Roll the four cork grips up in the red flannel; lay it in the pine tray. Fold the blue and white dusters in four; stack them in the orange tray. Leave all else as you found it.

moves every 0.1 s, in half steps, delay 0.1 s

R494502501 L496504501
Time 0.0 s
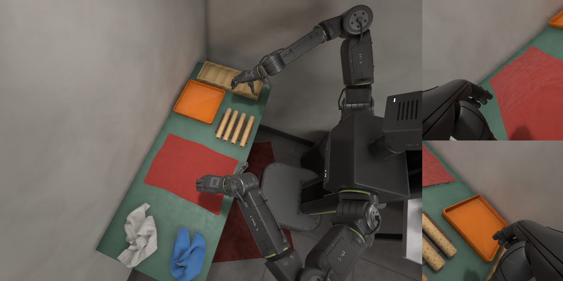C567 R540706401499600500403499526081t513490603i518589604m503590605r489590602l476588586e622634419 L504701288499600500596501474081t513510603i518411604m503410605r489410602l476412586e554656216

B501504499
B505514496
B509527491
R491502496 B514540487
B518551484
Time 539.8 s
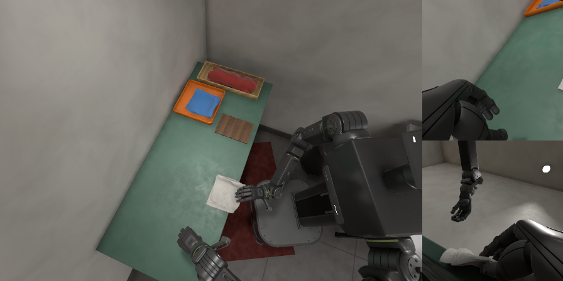C567 R533745281403517484483401497000t513531605i523542605m503545606r489541604l477540592e611737349 L486710243499600500576500435022t513478604i518444605m503443605r490443603l477442592e553650184

R493474502495500488500
R493466502495500486500
R491460502493500486500
R489458501493500486500
R486456505492500484500
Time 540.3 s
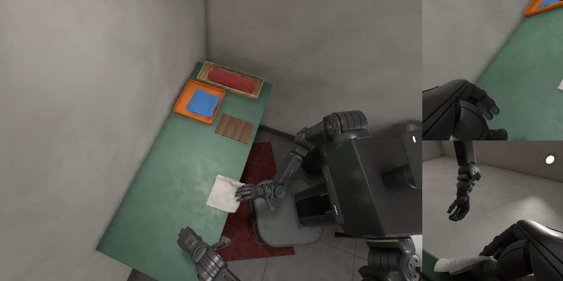C567 R532739281404524484476403500000t513532605i523542605m503544606r490537601l477540592e615737349 L486710243499600500576500435022t513478604i518444605m503443605r490443603l477442592e553650184

R480452507492500482500
R474448512493500480500
R470444513491500479500
R468444515491500479500
R467444517491500479500
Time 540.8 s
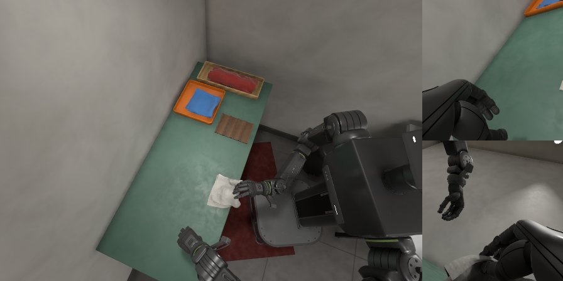C567 R528729283408536482463407506000t513532605i523542605m503544606r490536601l477540592e619737348 L486710243499600500576500435022t513478604i518444605m503443605r490443603l477442592e553650184

R463442524489500477500
R461442534489500477500
R456442545488500474500
R452442552488500472500
R451444556488500472500
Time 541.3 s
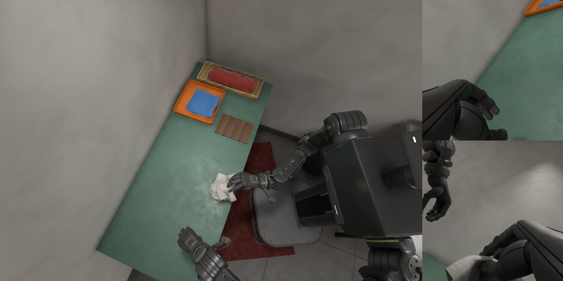C567 R521717288415549479448415513000t513532605i523542605m503544606r490536601l477540592e618738344 L486710243499600500576500435022t513478604i518444605m503443605r490443603l477442592e553650184

R453448558488498472500
R458454564490498475500e448480561
R463464575493498478500e461474573
R468474587494500482500e483466586
R470482596495500486500e502460593
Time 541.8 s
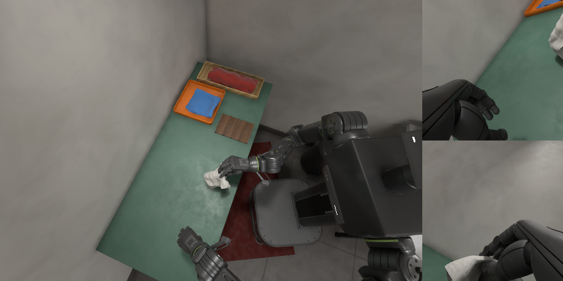C567 R512706301426562474433428519000t513532605i523542605m503544606r490536601l477540592e602735354 L486710243499600500576500435022t513478604i518444605m503443605r490443603l477442592e553650184

R471486600497500489500e515452598
R473486602496500491500e523446600
R473486602496500491500e529440600
R473488602496502491500e534434597
R470488604497502489500e539428592
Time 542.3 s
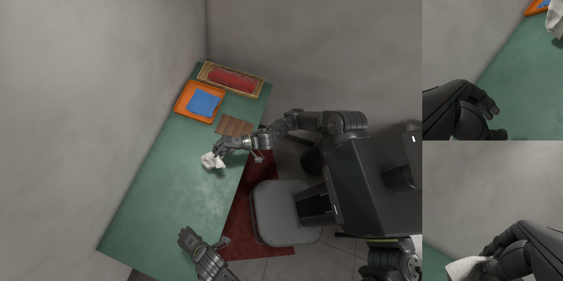C567 R507702321431567472427434520000t513532605i523542605m503544606r490536601l477540592e600726373 L486710243499600500576500435022t513478604i518444605m503443605r490443603l477442592e553650184

R470488604497502489500e542424587
R468486603494500490500
R467488601494500490500
R465490599496500491500
R462492596498500493500
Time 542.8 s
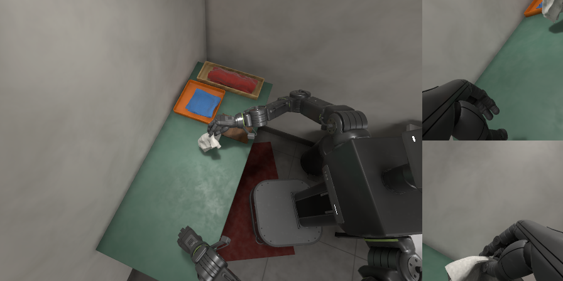C567 R502699343436571470423441523000t513532605i523542605m503544606r490536601l477540592e602711389 L486710243499600500576500435022t513478604i518444605m503443605r490443603l477442592e553650184

R459498591497500495500
R456502588
R454506586497500497500
R453512583499498496500
R454524577498498493500e522440528
